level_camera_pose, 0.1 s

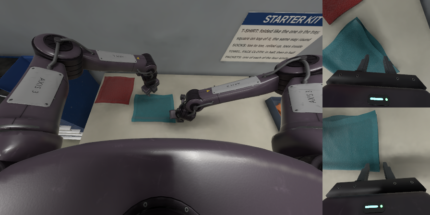R 92 639 267, -11 94 33, 99 9 6, 39. L -67 624 431, -2 99 17, 70 -11 71, 42. Base. Head 0 63. Camera 712, 0 89 45, 100 0 0
R523660317489594533599509506039 L483656358498599517570489571042 B500500500 E500500

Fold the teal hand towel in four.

R523660317489594534599510505039 L489656358497598519579490560042
